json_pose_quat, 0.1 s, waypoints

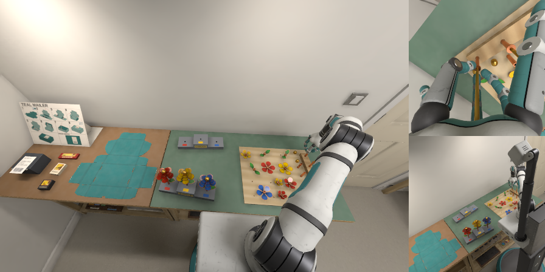R 613 -440 98, 1 0 -100, 0 100 0, 17, tips 0 -16 146, 112 -36 130, 10 13 147, -10 13 147, -112 -36 130. Base. Camera 20 189 895, 64 4 -76, 7 -100 0
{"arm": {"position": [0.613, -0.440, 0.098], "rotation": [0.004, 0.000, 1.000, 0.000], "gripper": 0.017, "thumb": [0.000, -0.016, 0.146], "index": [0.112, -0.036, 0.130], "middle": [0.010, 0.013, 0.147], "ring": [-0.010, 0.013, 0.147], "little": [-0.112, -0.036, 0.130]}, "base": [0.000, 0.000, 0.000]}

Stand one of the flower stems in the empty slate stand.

{"arm": {"position": [0.612, -0.440, 0.094], "rotation": [-0.001, 0.000, 1.000, 0.000], "gripper": 0.007, "thumb": [0.000, -0.011, 0.146], "index": [0.113, -0.037, 0.129], "middle": [0.007, 0.008, 0.147], "ring": [-0.007, 0.008, 0.147], "little": [-0.113, -0.037, 0.129]}}
